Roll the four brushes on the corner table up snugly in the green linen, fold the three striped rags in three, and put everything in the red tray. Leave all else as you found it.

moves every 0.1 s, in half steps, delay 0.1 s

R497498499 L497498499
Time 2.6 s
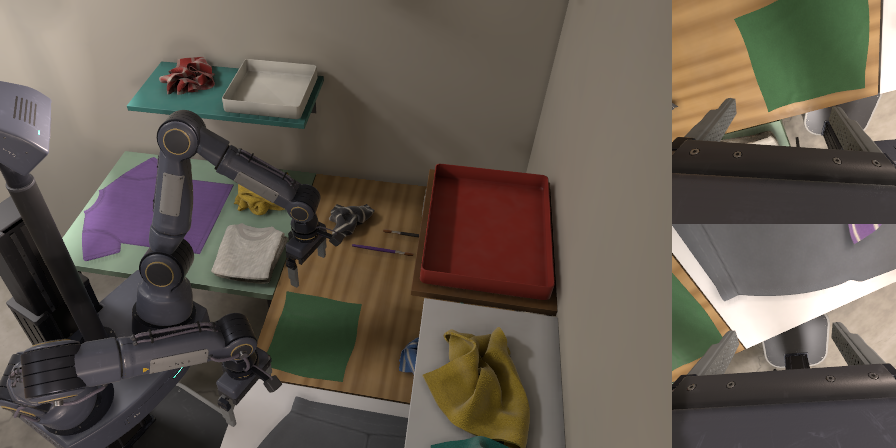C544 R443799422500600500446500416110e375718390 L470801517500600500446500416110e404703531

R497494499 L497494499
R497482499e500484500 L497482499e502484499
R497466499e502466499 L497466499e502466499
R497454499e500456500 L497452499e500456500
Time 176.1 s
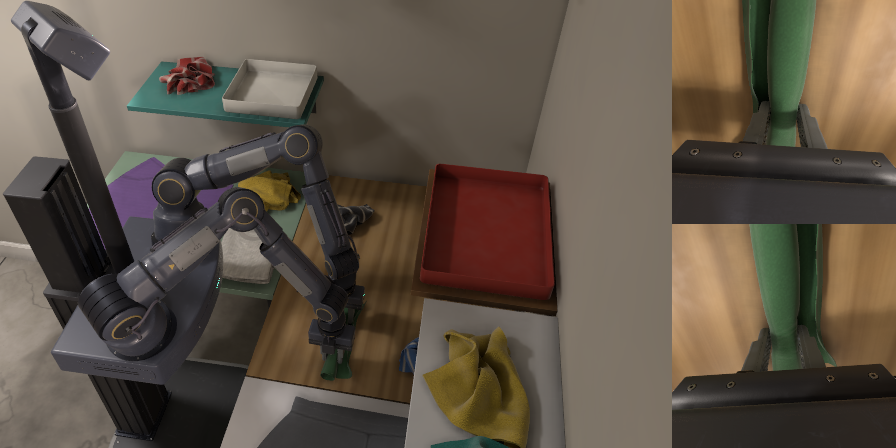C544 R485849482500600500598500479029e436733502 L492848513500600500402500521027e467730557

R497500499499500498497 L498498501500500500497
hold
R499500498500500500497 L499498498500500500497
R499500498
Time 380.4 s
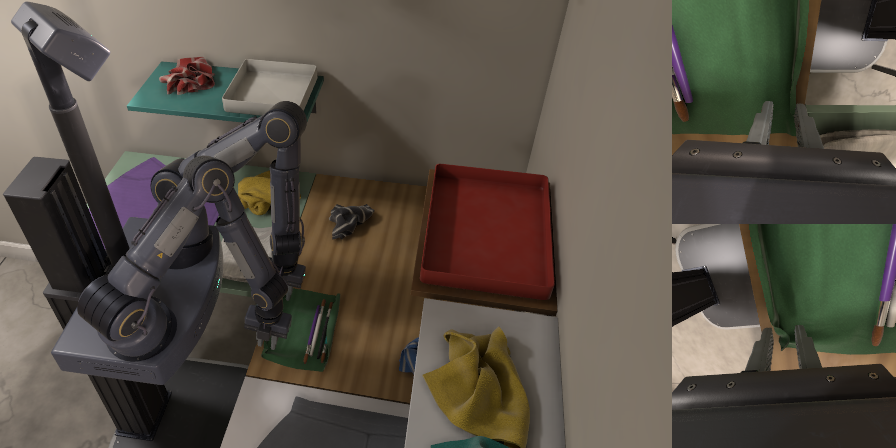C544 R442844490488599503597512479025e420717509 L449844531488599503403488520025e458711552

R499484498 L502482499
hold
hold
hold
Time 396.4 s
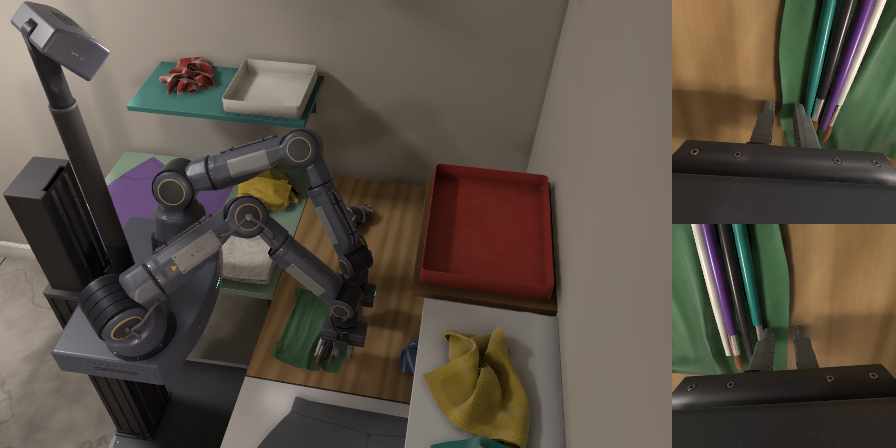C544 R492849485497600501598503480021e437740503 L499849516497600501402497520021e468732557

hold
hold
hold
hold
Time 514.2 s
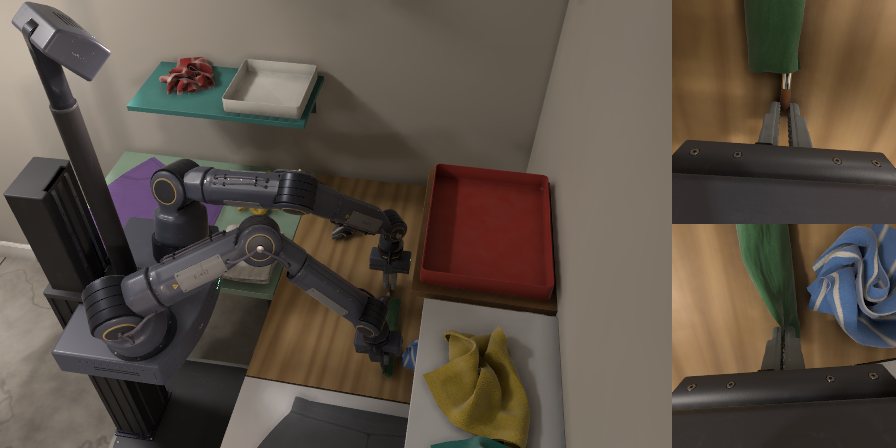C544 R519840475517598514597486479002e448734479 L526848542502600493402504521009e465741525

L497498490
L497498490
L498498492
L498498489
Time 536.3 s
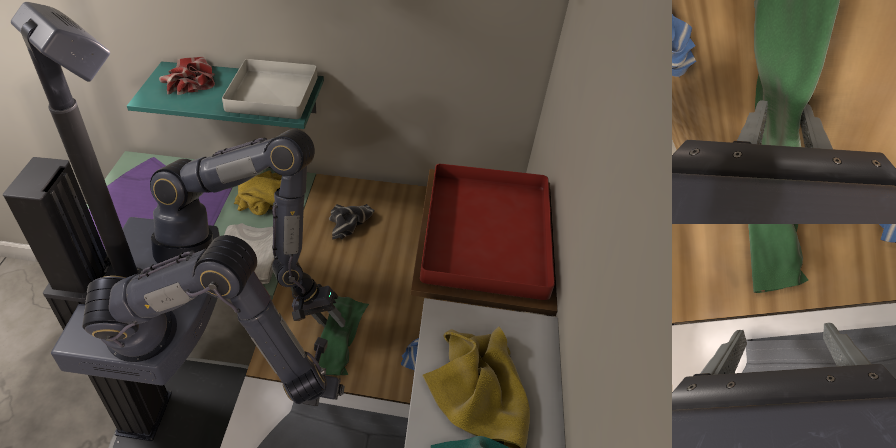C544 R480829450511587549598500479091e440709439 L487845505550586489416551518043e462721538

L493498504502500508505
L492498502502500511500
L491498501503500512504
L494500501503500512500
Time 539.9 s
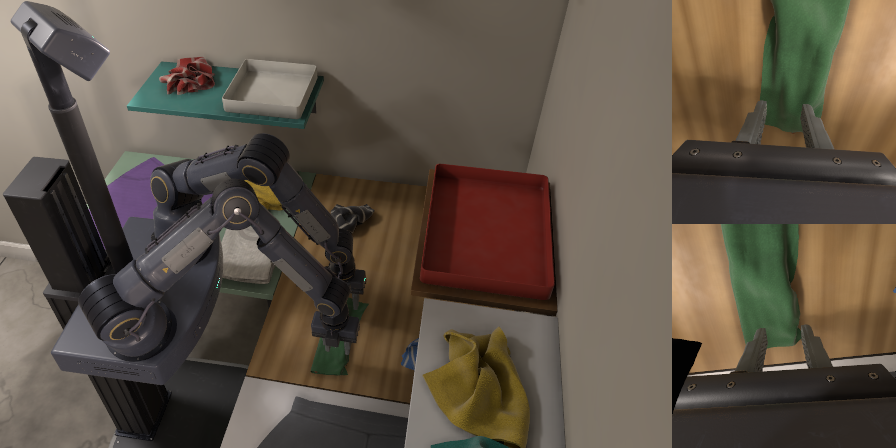C544 R489835480504600506598498479040e436718491 L495836516507600499402507521040e449711519

R508508528 L515500517e515512517
Le506506506
R499498498500500500500
hold
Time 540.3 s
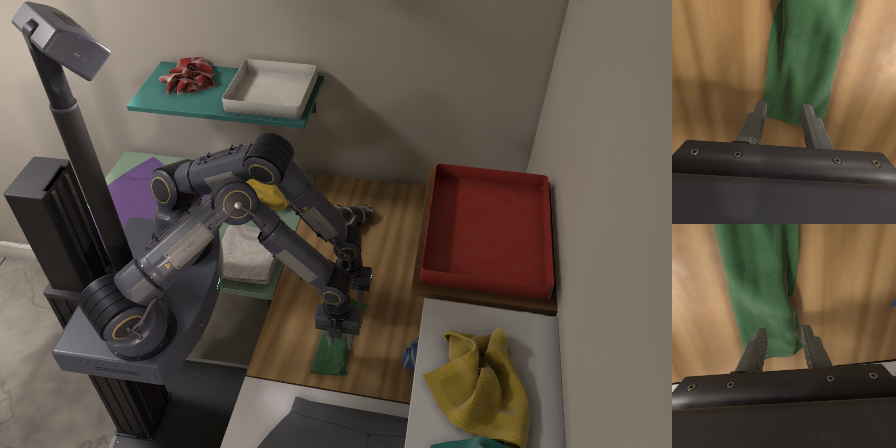C544 R491837485503600499598496479040e434723499 L498837519504600499402504521040e452713522

L498498501
L498498501
hold
R499498498
R498498497 L498498497
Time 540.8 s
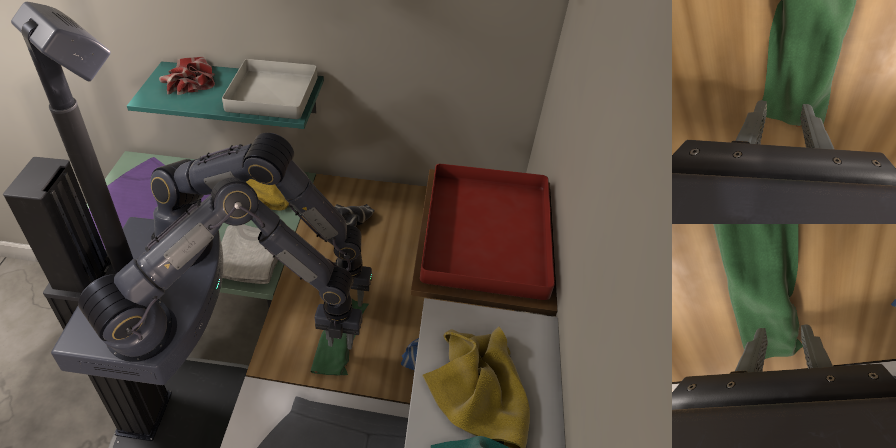C544 R491837485503600499598497479040e434723499 L498837519504600499402504521040e452713521

hold
hold
hold
R509512492500500504490 L510512494502500503491
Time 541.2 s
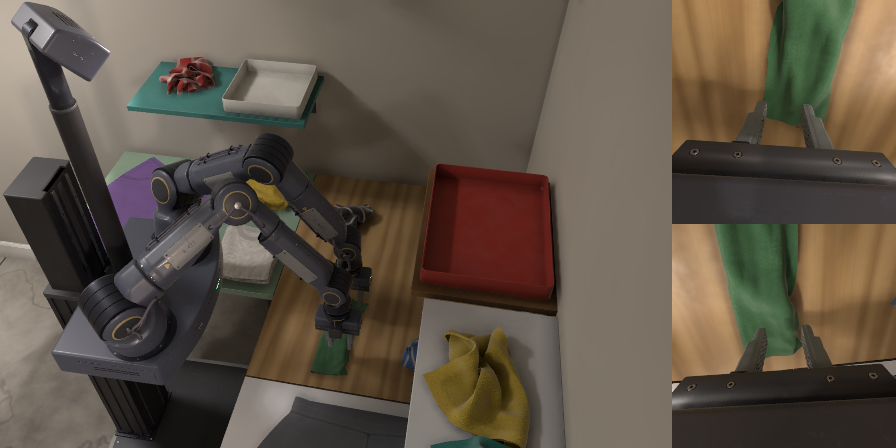C544 R491837484503600499598497479040e434723498 L498836518504600499402504521040e452713521

R519526486502500508479 L523526488502500508481
R522534482502500508500 L528534488502500511500
R518530487502500508500 L523530491502500508500
R509526492 L511524495
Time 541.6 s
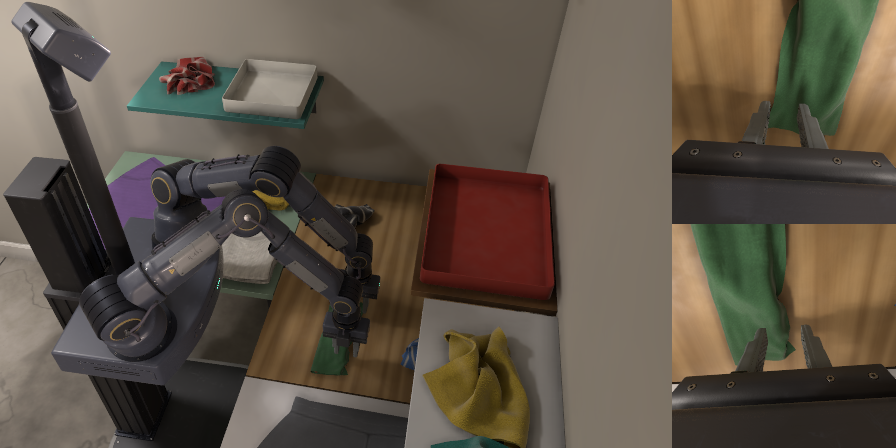C544 R495842482498600500598502479031e439729495 L503842517498600501402498521024e455720519

R502520496 L502520496
R497516499 L499516498
R497514499 L500516500
R497514499 L498514501
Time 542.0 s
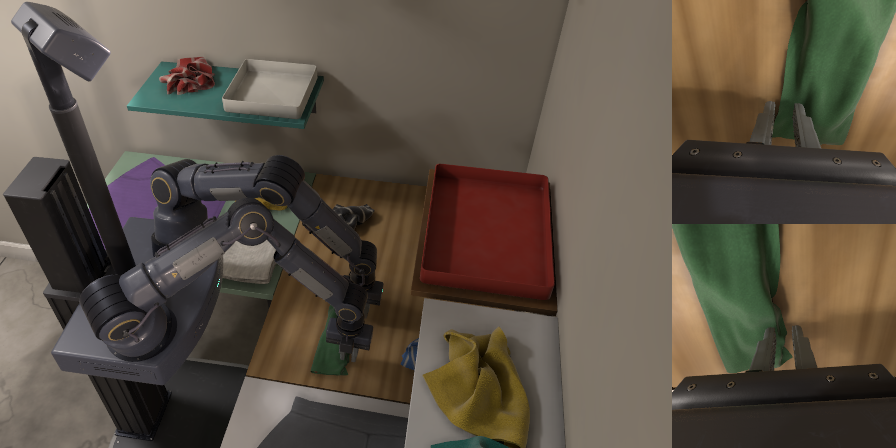C544 R496846481497600501598503479019e442734494 L504847516497600501402497521021e457725518

R497518499 L498512501
R496520500 L499508498
R496518500 L499504498
hold
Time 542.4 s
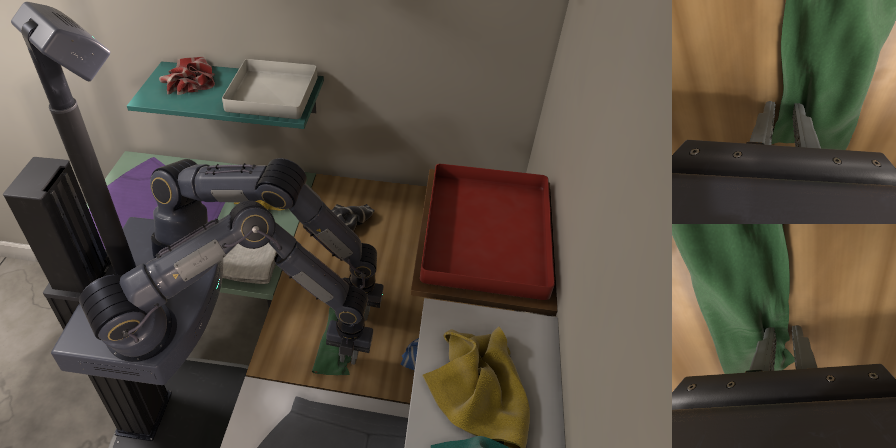C544 R496849481496600501598504479019e442736494 L504849516497600501402497521021e458728518

hold
hold
R497502499500500500496 L497500499498500501496
hold
hold
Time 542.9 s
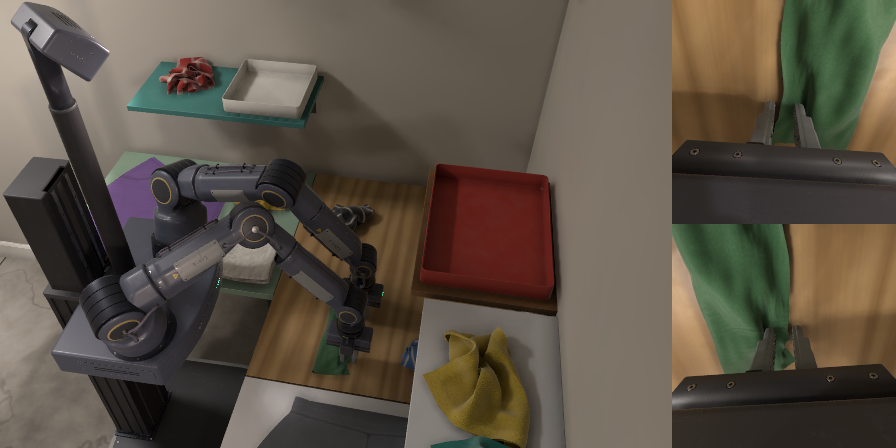C544 R496849481496600501598504479019e442736494 L504849516497600500402497521019e458728518

hold
hold
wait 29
R500502500499500498496 L497500499500500500496
hold
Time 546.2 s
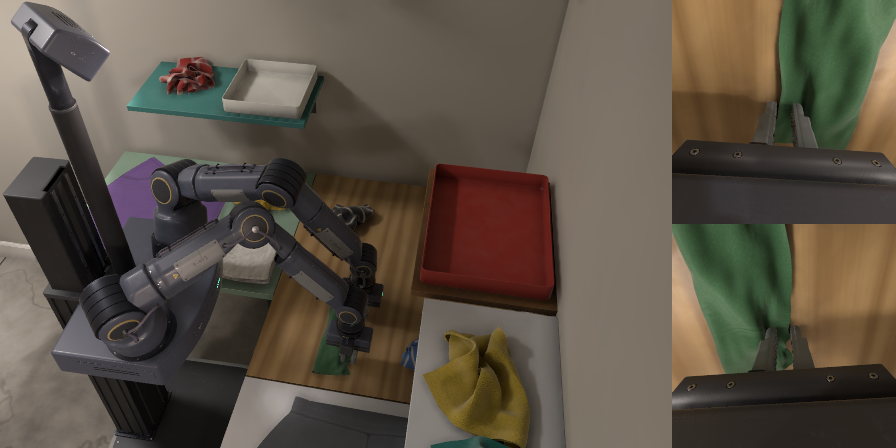C544 R496849481496600501598504479015e442736494 L504849516497600500402497521017e458728518

hold
hold
hold
L500502500
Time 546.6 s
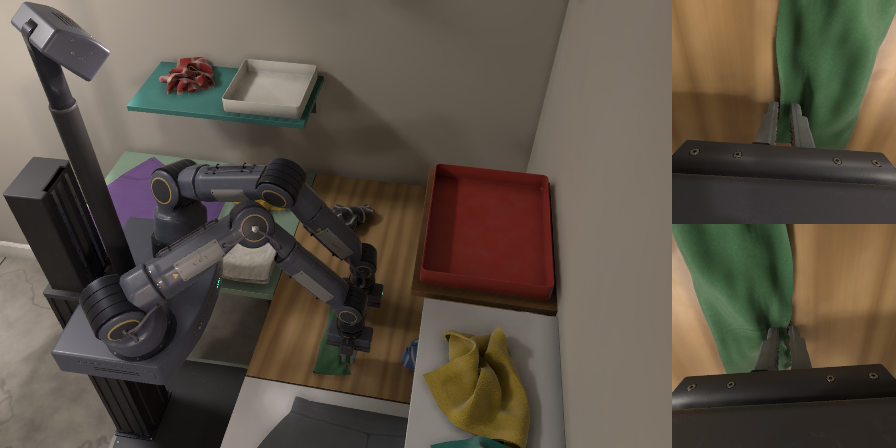C544 R496849481496600501598504479011e442736494 L503849516496600500402496521013e458728518

hold
L500502500502500499497
L500502500502500499493
hold
L498502501500500500509
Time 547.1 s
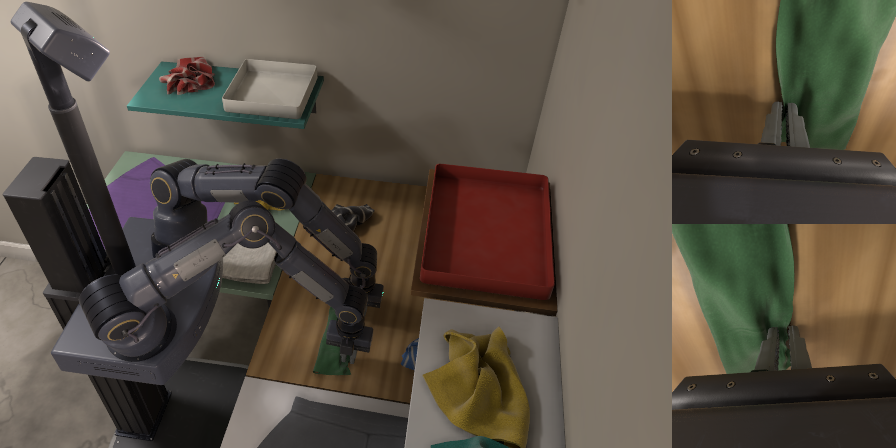C544 R496849481496600501598504479011e442736494 L504849516497600501402497521004e458728518

R499502498500500500497 L498502501500500500506
hold
hold
hold
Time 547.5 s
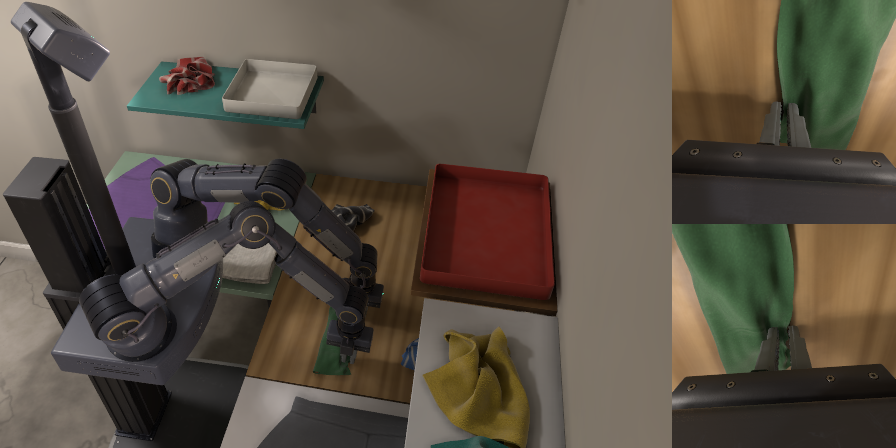C544 R496849481496600501598504479009e442736494 L504849516497600501402497521013e458728518

hold
hold
R497502499499500498497
hold
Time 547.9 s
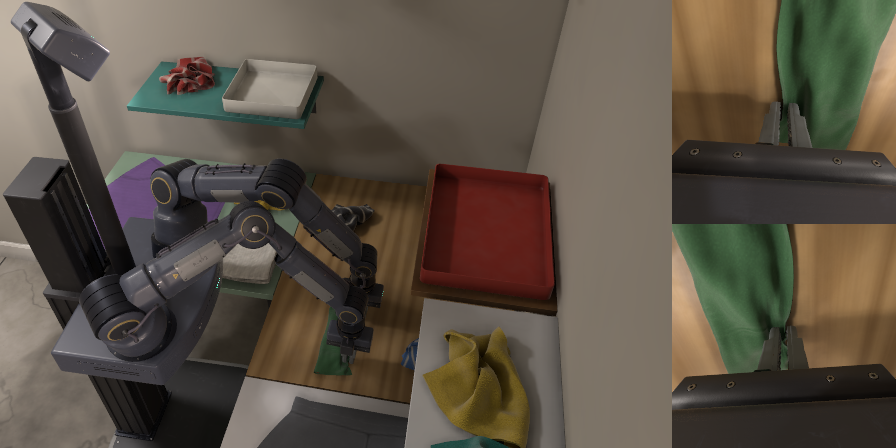C544 R496849481496600501598504479007e443736494 L504849516497600501402496521008e458728518

R499504498500500500505
L498502501500500500503
L498502501500500500503
L498502501500500500503
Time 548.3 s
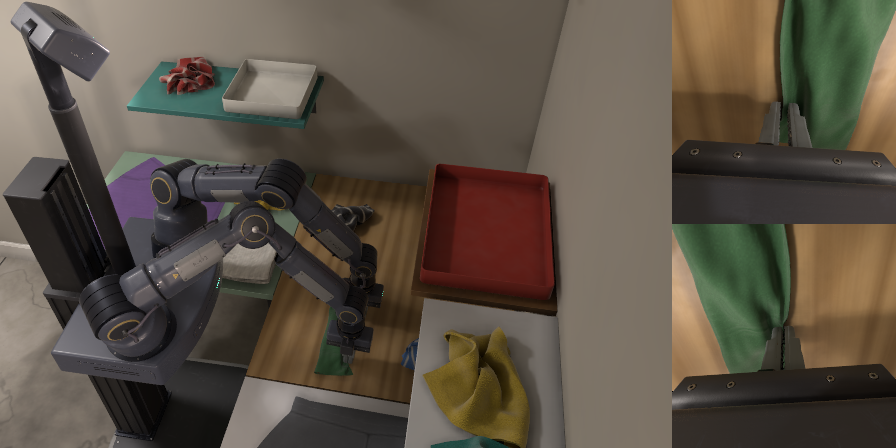C544 R496849481496600501598504479003e443736494 L504849516497600501402496521008e458728518

R497502499 L498502501500500500503
L497502499500500500497
hold
hold
hold
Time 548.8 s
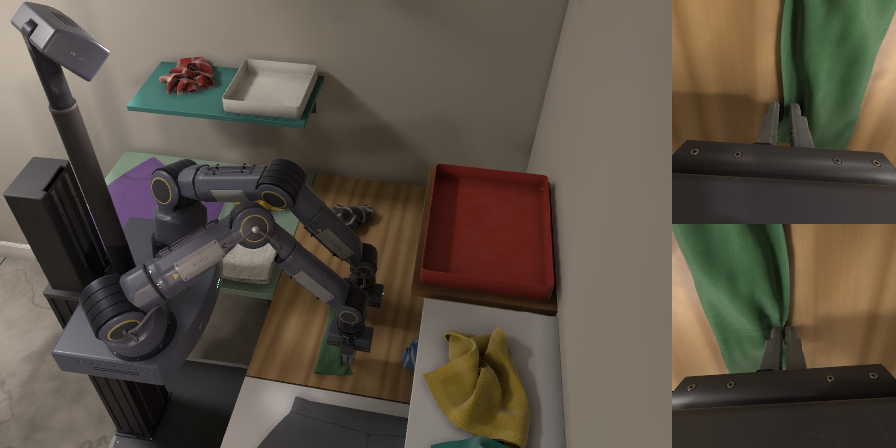C544 R496849481496600501598504479004e443736494 L504849516496600501402496521011e458728518

hold
L500502500500500500497
hold
L498502501499500498505
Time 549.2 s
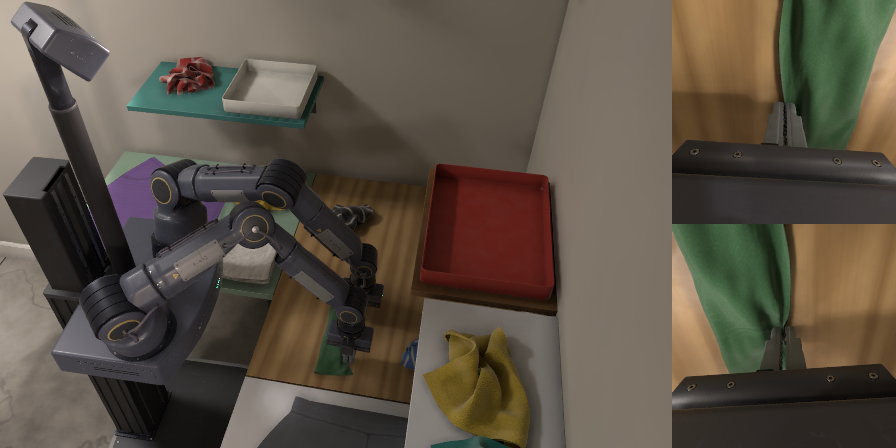C544 R496849481496600501598504479004e442736494 L504849516496600501402496521001e458728518

hold
R497502499499500498497 L498502501502500499497
hold
L498502501500500500500
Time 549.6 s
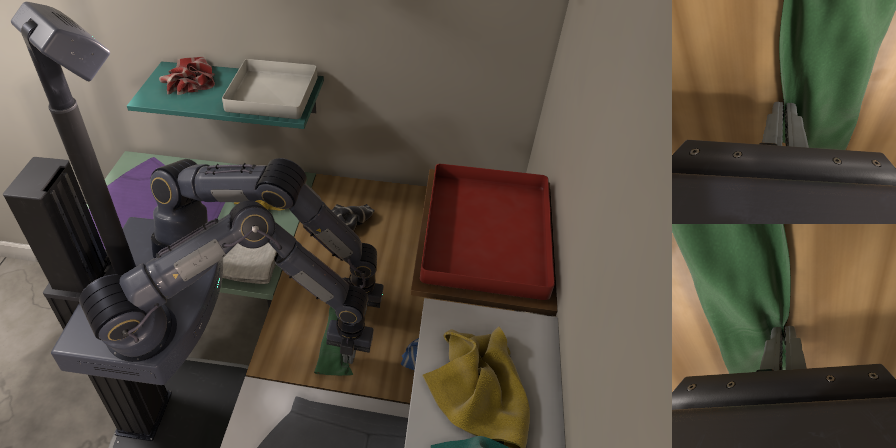C544 R496849481497600500598503479004e442736494 L504849516497600501402497521003e458728518

R497504499500500500506
R497504499500500500506
hold
hold
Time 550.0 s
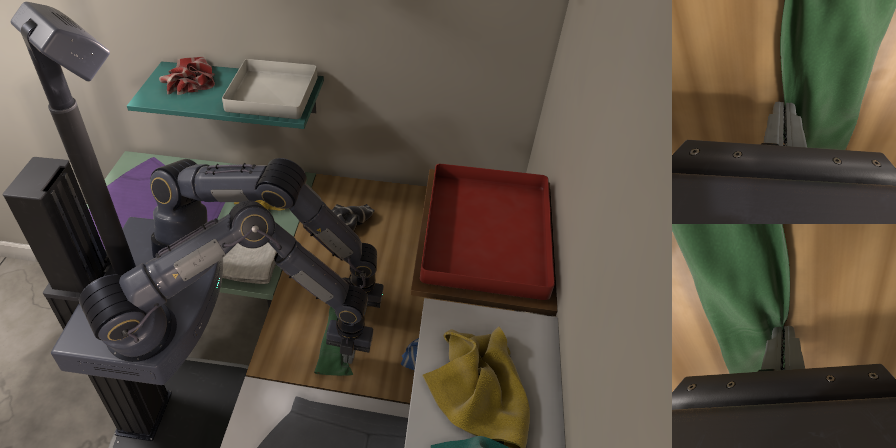C544 R496849481496600501598504479002e442736494 L504849516497600501402497521001e458728518

hold
L497502499500500500506
hold
hold
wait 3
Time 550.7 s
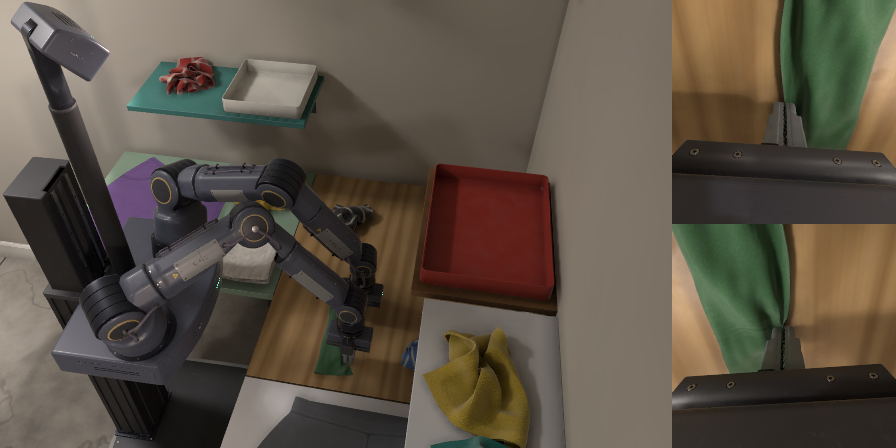C544 R496849481496600501598504479002e442736494 L504849516497600501402497521001e458728518

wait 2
R496492500501500497500e500488496 L497490499501500497500
R496480500500500496500e493476497 L496478500500500496500
R494468501499500494500 L494468501
R491466501 L492466502500500496500
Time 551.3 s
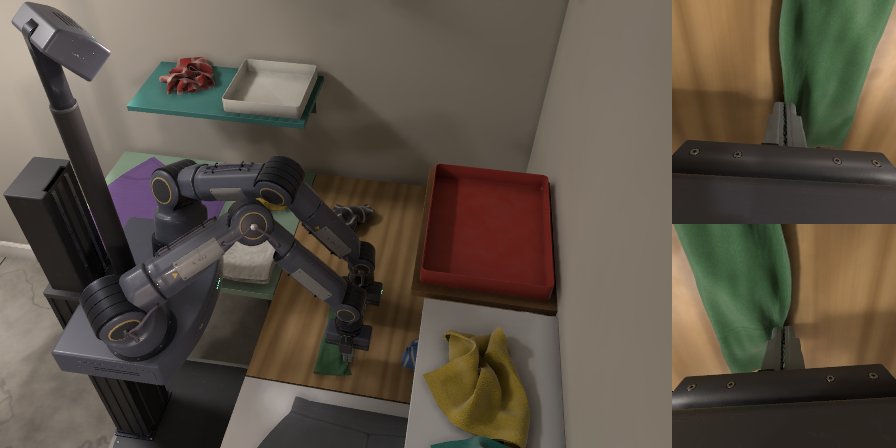C544 R495846481498600500598502479002e442734494 L503846516499600500402498521001e457725518

R488466500500500496500 L489466502500500496500e490468511
R483466503 L485466502500500496500
R479466504499500498500 L480466505
R477468505498500497500 L474468504499500498500
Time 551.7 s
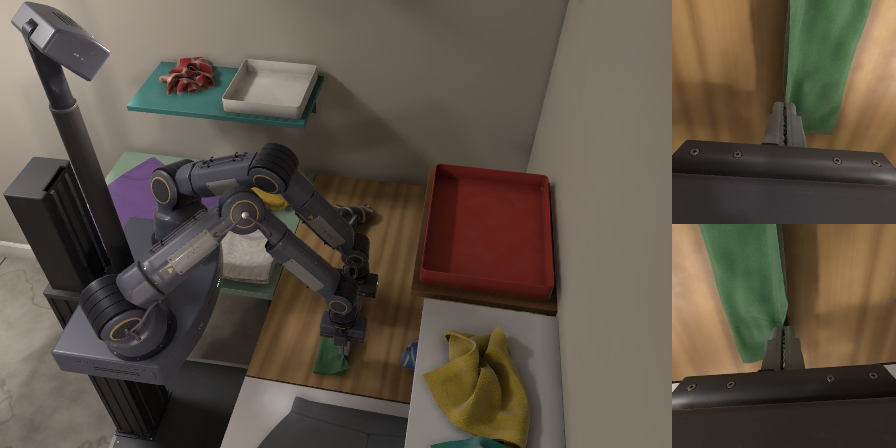C544 R493839482501600500598499479002e438726495 L501839517502600500402501521001e454718519

R479476504 L479476504499500498500
R485484502501500497500 L485484502500500496500
R491492501 L492492502
R496496500 L497496499
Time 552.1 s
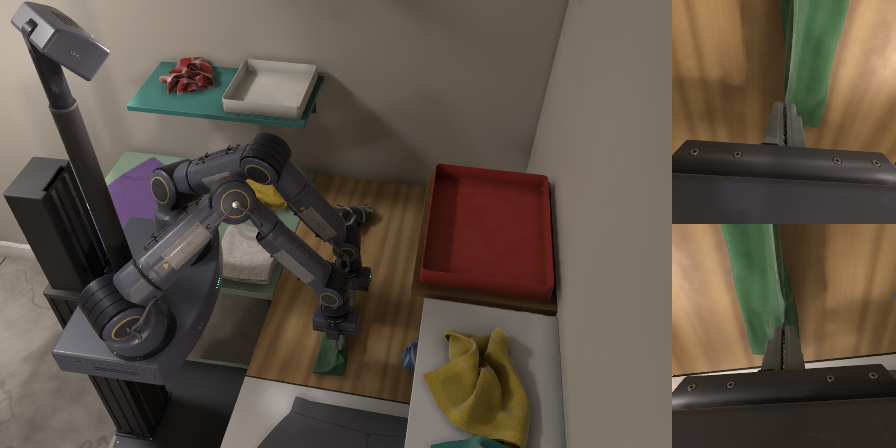C544 R489835482503600500598497479002e434721497 L497835517504600499402504521001e450712520

hold
hold
hold
hold
R483484503499500498500 L481484504499500498500
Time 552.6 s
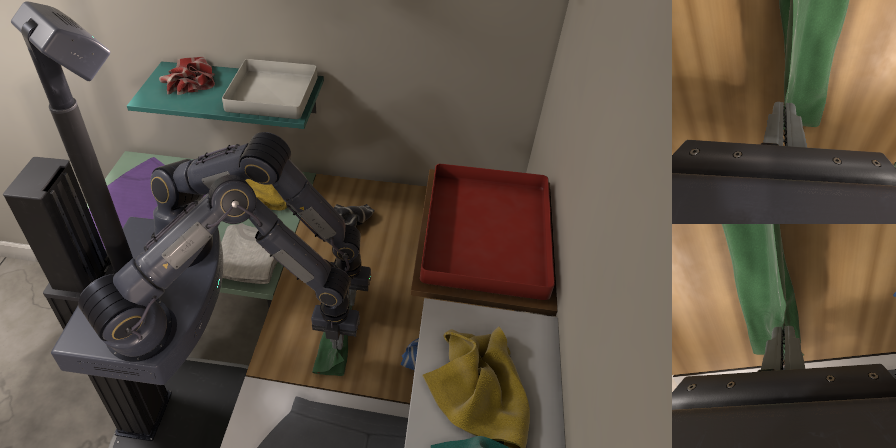C544 R489835482503600500598497479002e434720497 L497835517504600500402504521001e450711520

R466468506498500497500 L465468507498500497500
R457462510499500494500 L454462509500500496500
R454470509499500494500 L451470508500500496500
R456484508500500496500 L454484509500500496500
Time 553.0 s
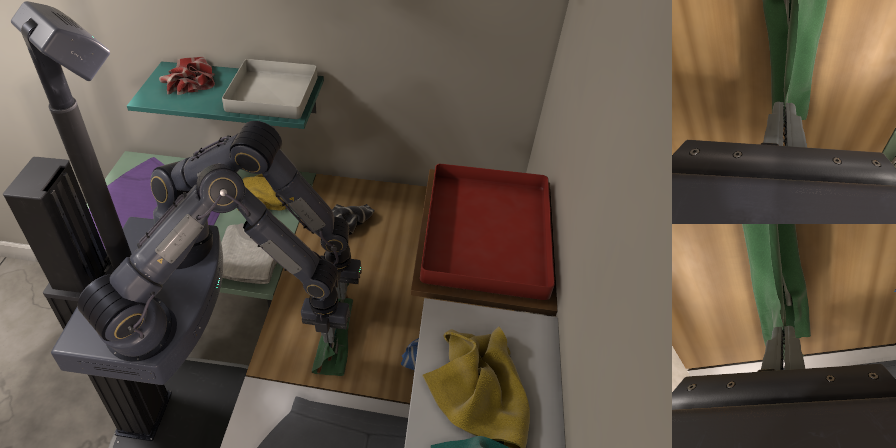C544 R482829484506600499598494479002e428714499 L490829519506600499402506521001e446705521

R458494507499500494500 L456494508499500494500
R460500508499500494500 L459500509499500494500
R460500508499500494500 L460500508499500494500
R460502508499500494500 L462502507499500494500e488488500
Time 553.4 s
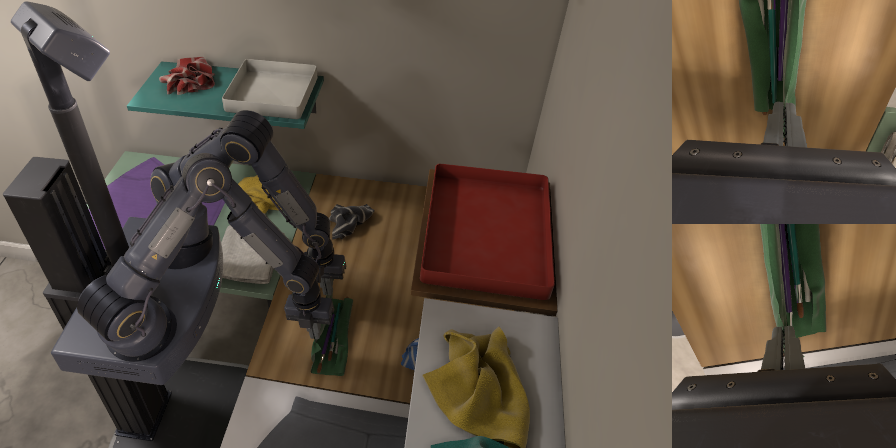C544 R474828486510599498597489479002e421709501 L481828521510599498403511521001e441699523

R460504508 L462504507499500494500e490492499
R460508508498500497500 L460508508500500496500e495496503
R463512508500500496500 L462512507500500496500e502500508
R462520507500500496500 L463518508e514506512
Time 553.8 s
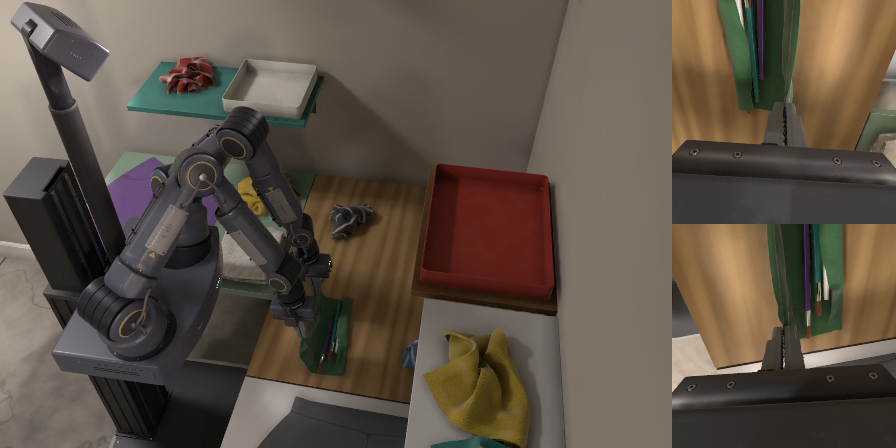C544 R466829487514599497597486480002e417706502 L473829522514599497403515521001e439697524

R462526507 L462526507499500498500e524512520
R464530506499500498500 L465532507499500498500
R468530505499500498500 L466532506500500496500
R471532506501500497500 L471532506e543528540
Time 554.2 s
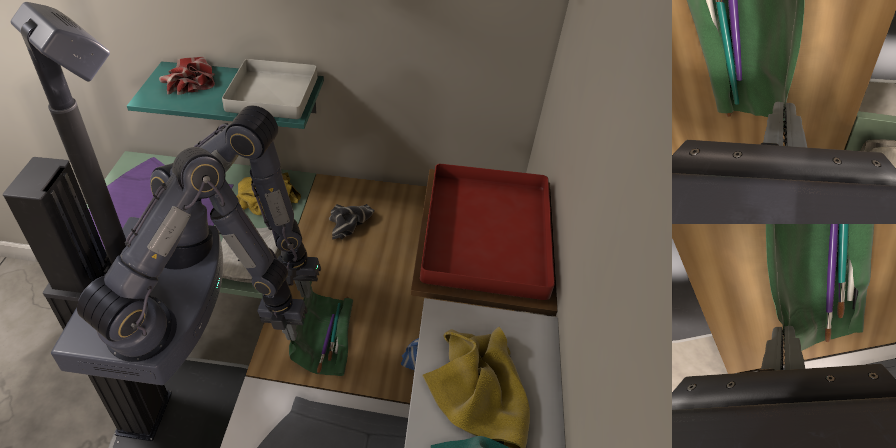C544 R458835489516599496597484480002e418706502 L466835524516599497403517520001e443699528

R471536506 L473536505e544536539
R473540505 L473540505e546542533
R475540506 L474538504
R481532504 L480530502
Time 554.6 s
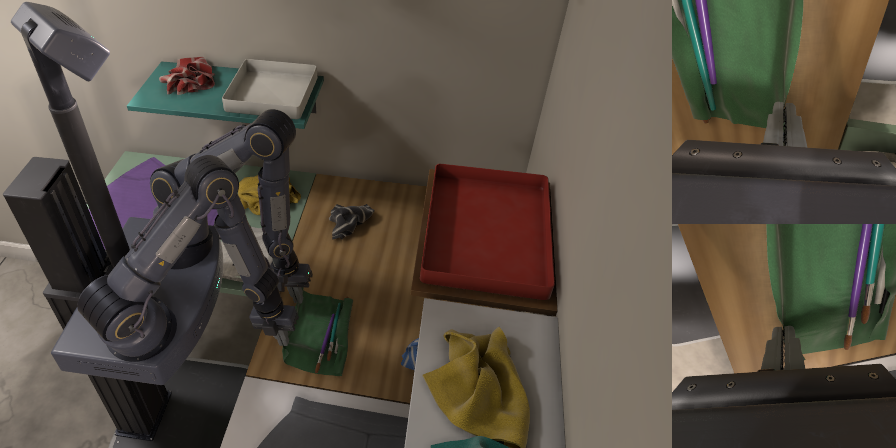C544 R453843490517598497596483479002e425708497 L460843525517598497404518520001e452707535

R487522501 L487522501
R491508501 L491510501
R496502500
hold
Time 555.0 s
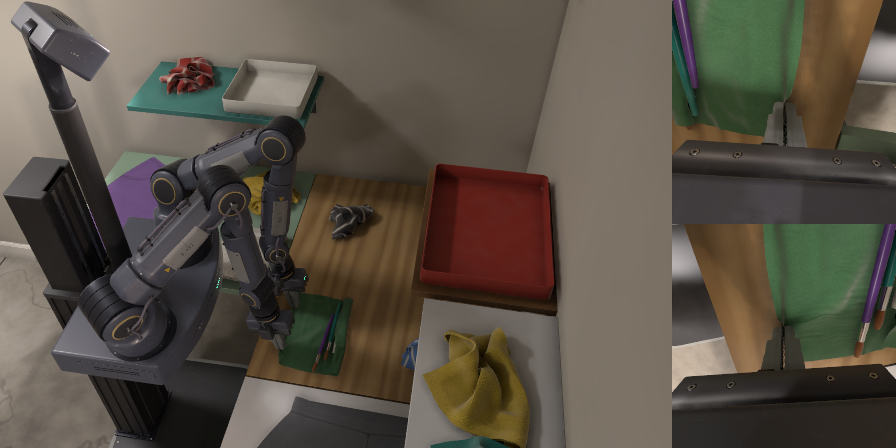C544 R451847491517599497596483480002e431712493 L458847526517598497404518520001e457713538

hold
hold
R496500500499500503510 L497500499499500503510
R493500500500500504507 L496500500500500504508
R491500501501500506500 L492500502501500506500
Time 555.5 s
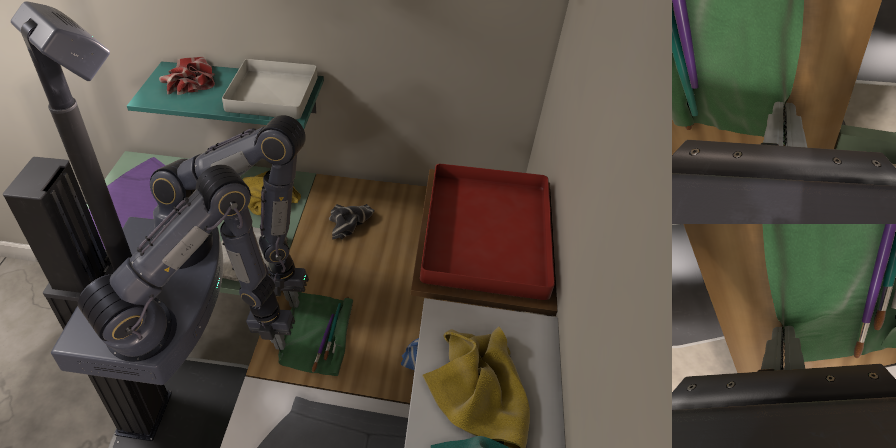C544 R451848491516599497596484480002e430712494 L458847526516599497404517520001e457713538

R491502501501500506511 L491500501501500506510
R493502500501500506500 L491500501501500506500
R493500500501500506500 L495500499501500506500
R496498500501500506500 L497500499501500506500
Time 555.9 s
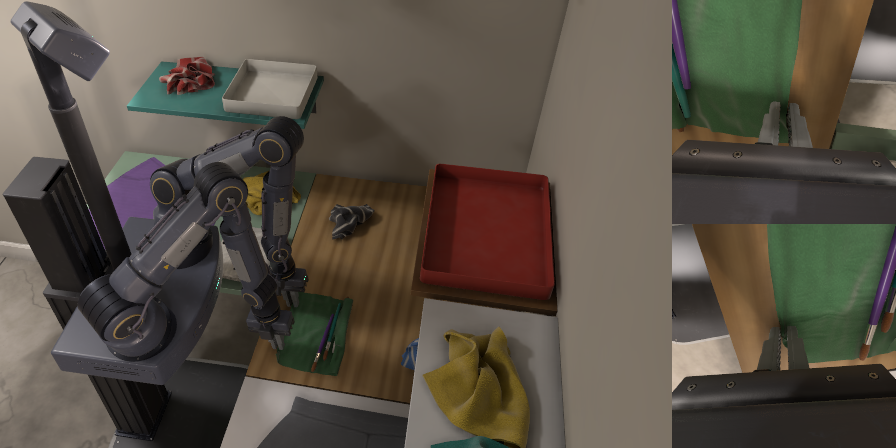C544 R449848491511599498597488479008e429713496 L457848526512599497403512521009e456712536

R497498499501500506500 L498500501501500506500
R499500498501500506500e500504504 L497500499501500506500
R497500499501500506500 L497500499501500506500
R493500500 L493500500503500505500
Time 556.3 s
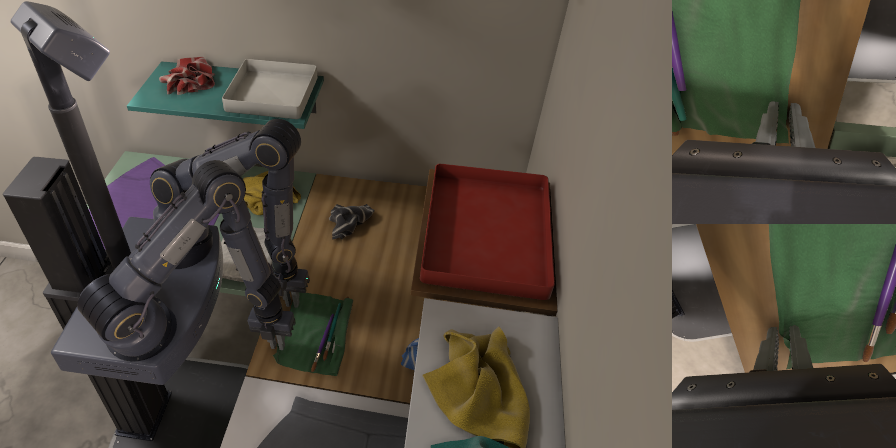C544 R449848491507600499598493479013e428713499 L456848526507600498402507521012e455711532

R488500503501500502503 L486498504502500503500
R481500504501500502500 L480498502501500502503
R479498504501500502507 L480498502501500502507
R483490503501500502500 L483492503
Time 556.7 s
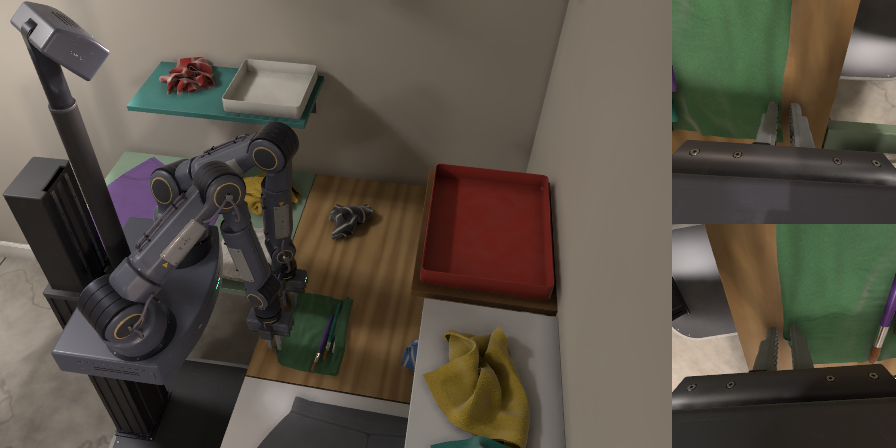C544 R447848491504600499598496479016e428713499 L454848527504600499402504521012e454711530

R487482501501500502505 L485482502500500500512
R489474502 L489474502
R491474501 L493472500
R496482500 L496482500
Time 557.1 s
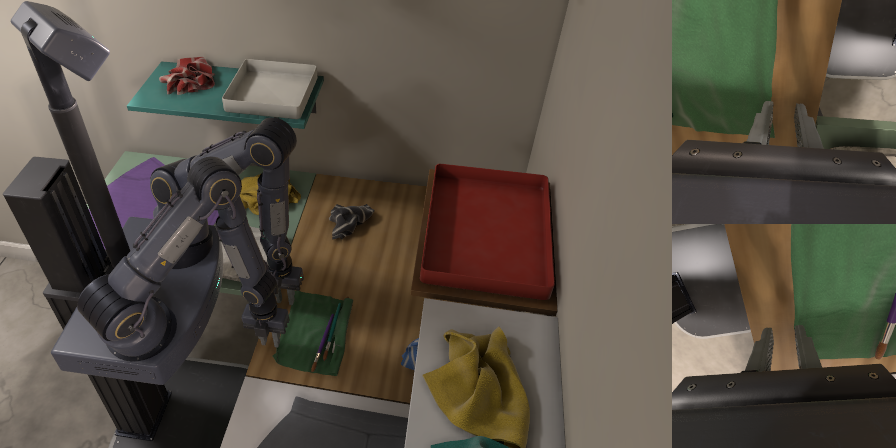C544 R444845492503600500598497479025e425710499 L451845527504600500402504521024e452708530

hold
hold
hold
R528492488499500498509 L529492498500500500509
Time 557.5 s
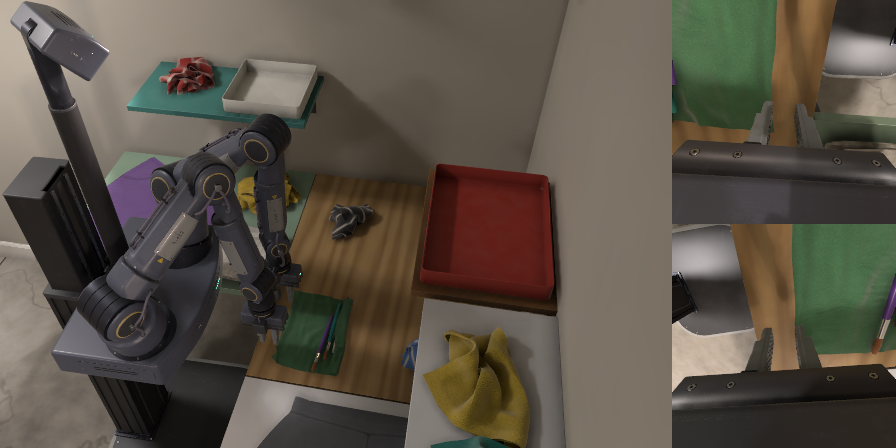C544 R444843492503600500598497479025e422709500 L451843527504600500402504521024e450706530

R556486477499500498518 L561486500499500498518
R572482473499500498500e510508497 L577482500
R571484474499500498520 L574482499499500498526
R569484475 L573482498501500497500e490504476
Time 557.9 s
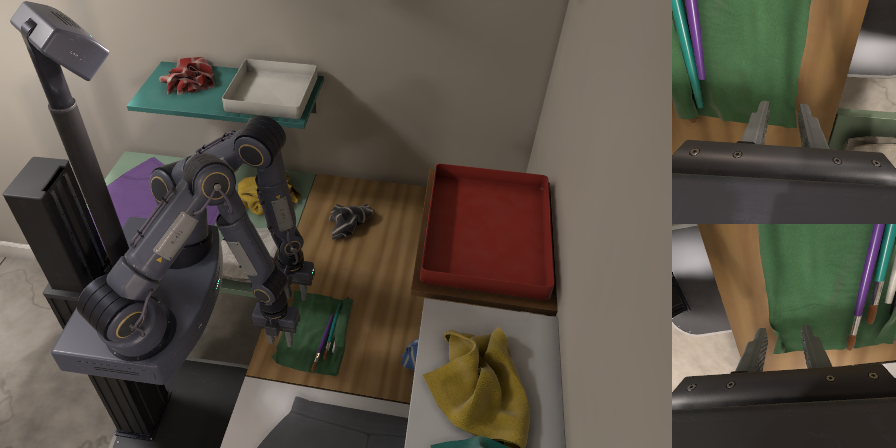C544 R454841489504600499598496479043e423710500 L462841527504600499402504521040e447705525

R569482472501500497509 L574482499501500497509e499506487
R572482473500500496500 L577484500e506510494
R571484474498500497509 L575484501499500498509e509512499
R569484475499500498500 L575482501500500496500e510514497
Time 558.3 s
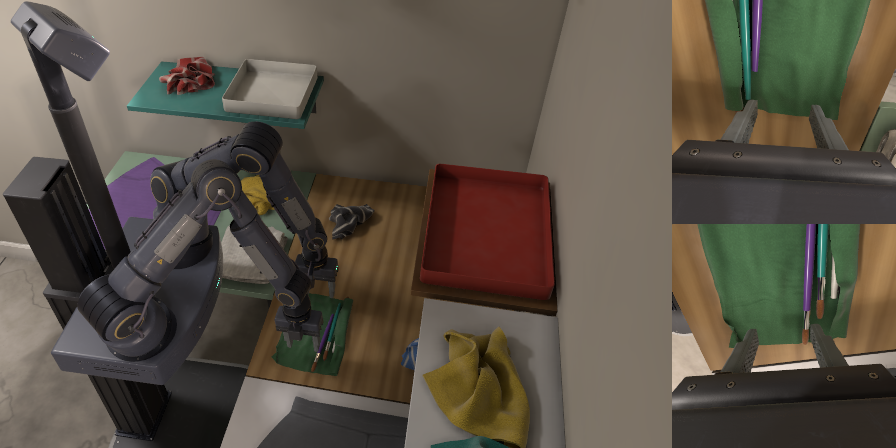C544 R469837483506600499598494479061e427712498 L478837527505600499402505521060e446706521

R564482475 L570482500e510514494
R539490483 L541490498
L512496500
R498498501
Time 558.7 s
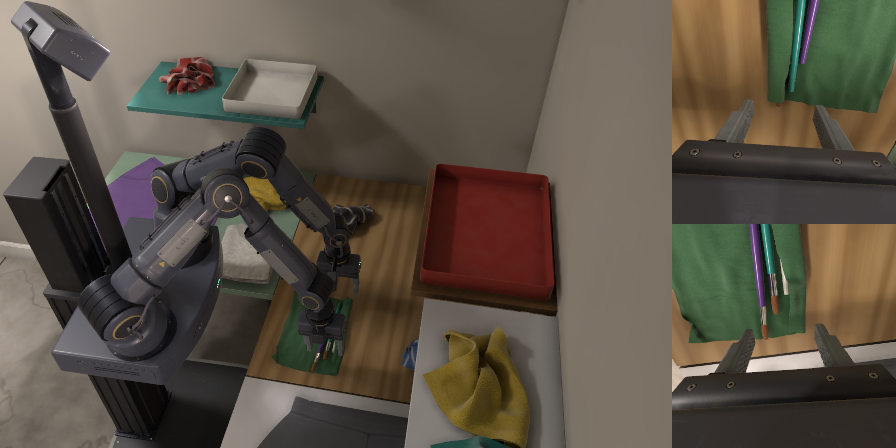C544 R482834478506600499598494479070e431715496 L492834527506600499402507521069e448708521

hold
hold
hold
R493510511500500496497 L488510488500500496494
